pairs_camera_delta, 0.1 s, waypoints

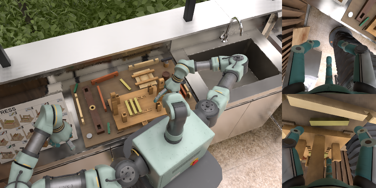R 146 25 1534, -35 70 62, 7 68 -73, 141, tips 0 -78 146, 68 39 147, -68 39 147. L -328 213 1123, 0 57 82, 23 -80 56, 56, tips 0 35 147, 31 -18 147, -31 -18 147. Base. Camera 1352, 0 -57 -82

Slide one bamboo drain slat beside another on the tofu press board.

R: position x=+0 y=+19 z=+28 rotation rx=+0.2 ry=+0.0 rz=+0.0 grip=-25 thumb thumb_x=+0 thumb_y=+14 thumb_z=+0 index index_x=-12 index_y=-7 index_z=+0 middle middle_x=+11 middle_y=-7 middle_z=+0 | L: position x=+0 y=+0 z=-1 rotation rx=-0.1 ry=+0.1 rz=+0.2 grip=-1 thumb thumb_x=+0 thumb_y=+0 thumb_z=+0 index index_x=+0 index_y=+1 index_z=+0 middle middle_x=+1 middle_y=+0 middle_z=+0 | base forward=+0 left=+0 turn_left=+0.0
